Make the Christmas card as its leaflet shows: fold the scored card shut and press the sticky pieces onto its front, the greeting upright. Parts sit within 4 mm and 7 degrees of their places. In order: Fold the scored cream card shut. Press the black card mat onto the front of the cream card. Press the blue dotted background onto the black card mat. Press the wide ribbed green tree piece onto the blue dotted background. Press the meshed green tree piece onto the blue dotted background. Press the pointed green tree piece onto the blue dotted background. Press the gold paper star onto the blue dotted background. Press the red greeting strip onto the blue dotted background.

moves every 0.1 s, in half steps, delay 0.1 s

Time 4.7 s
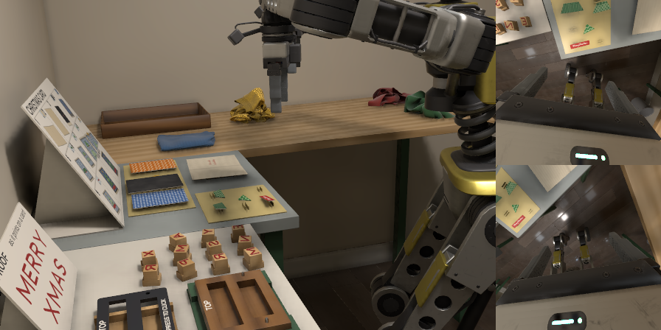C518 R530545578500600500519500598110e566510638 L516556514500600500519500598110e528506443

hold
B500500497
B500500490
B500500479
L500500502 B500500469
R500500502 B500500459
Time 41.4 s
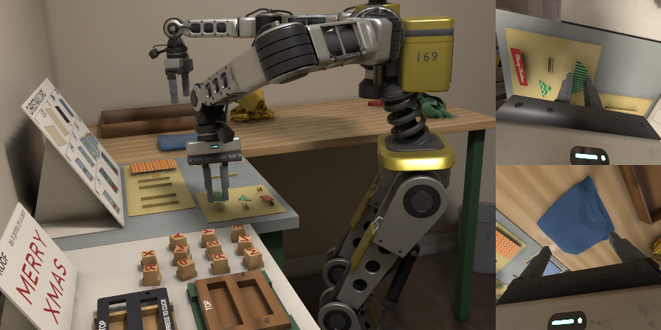C518 R447574659501600500520500598110e519522653 L481602510504598482402501482021e513523463

L500480592504500500500e452484554
L499486602506500502500
L499488606508500501500
L499492606508500501500
L501496606506500502500
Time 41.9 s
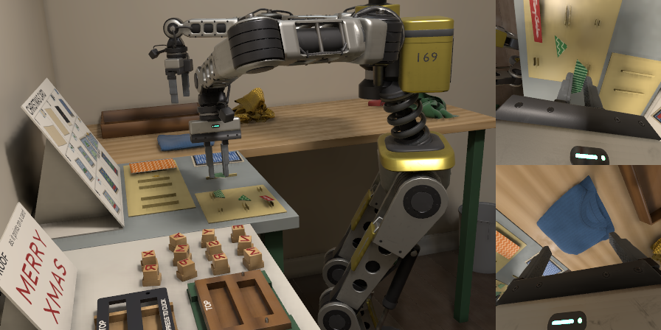C518 R447574659501600500520500598110e519522653 L481597533503599486402501482021e503521476

L499498606506500502500
L500498608506500502500e468502586
L499500606506500502500e474500586
L499500606508500501500
L501502606508500501500
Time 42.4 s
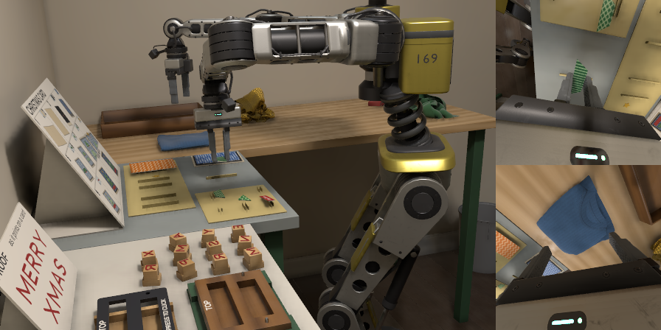C518 R447574659501600500520500598110e519522653 L481597565502600492402501482021e492523503

L499506606506500502500
L499508606506500502500
L499510604506500502500
L501514596506500502500
L500518586506500502500
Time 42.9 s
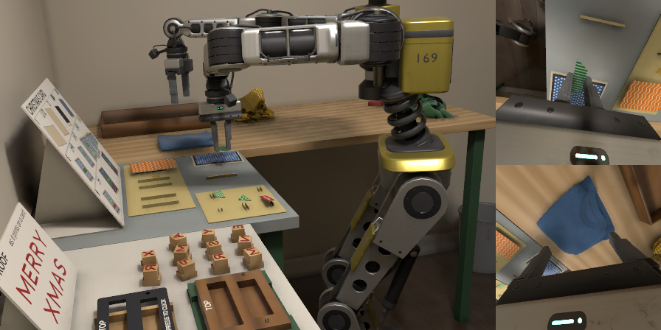C518 R447574659501600500520500598110e519522653 L481599594502600497402501482021e492528528

L498520562
L499520536502500502500
L499514514
hold
L498500500
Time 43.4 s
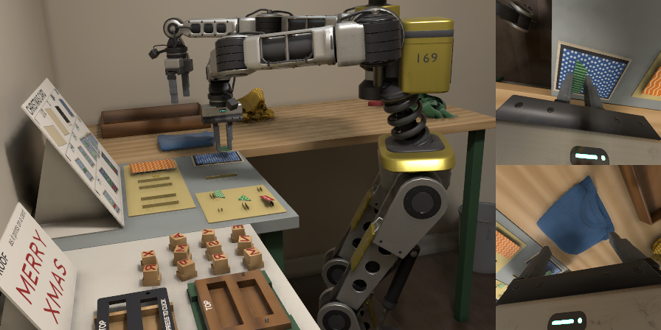C518 R447574659501600500520500598110e519522653 L481603606501600499402501482021e494531537

hold
L500502500
L500510500502500502500
L500520502502498502500
L500518500
L500514500
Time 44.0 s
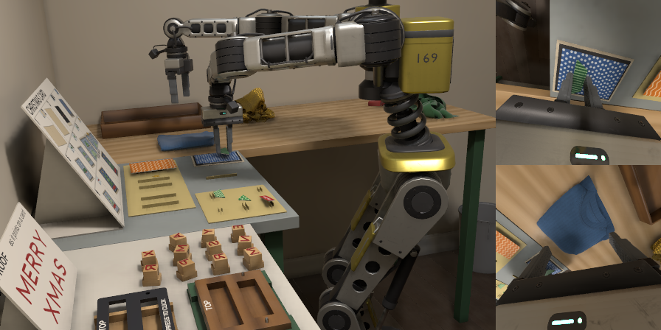C518 R447574659501600500520500598110e519522653 L481606606500600500402500481021e494533537

L500508500
L500504500500500500515
L500502500500500500510
hold
hold
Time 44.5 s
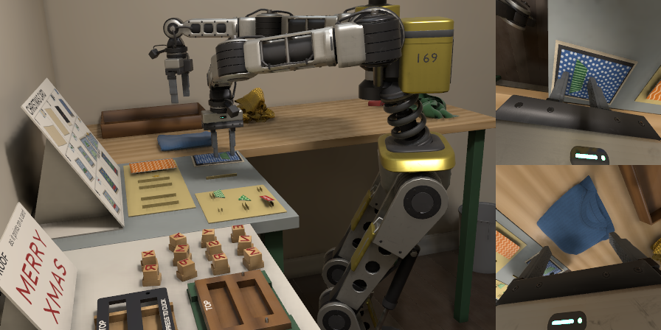C518 R447574659501600500520500598110e519522653 L481607606500600500402500481031e495533537

L500498500
L500488500
L500480500500500500469
hold
L500502500
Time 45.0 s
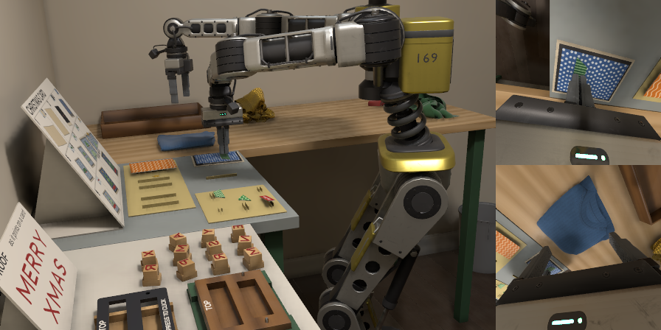C518 R447574659501600500520500598110e519522653 L481605606500600501402500481000e494532537

hold
hold
hold
L500508500
L498516502
L498516502
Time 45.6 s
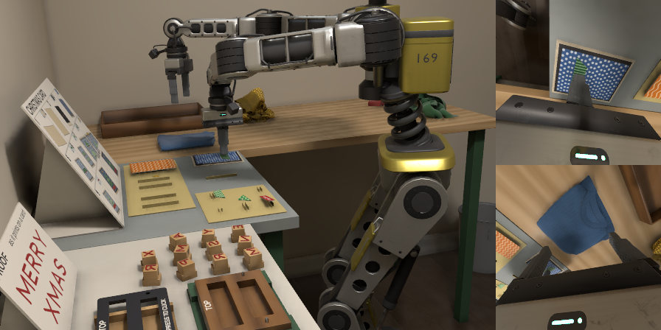C518 R447574659501600500520500598110e519522653 L481607606500600500402500481000e495533537

L500512500
hold
hold
L500496500
L500482496498502500500
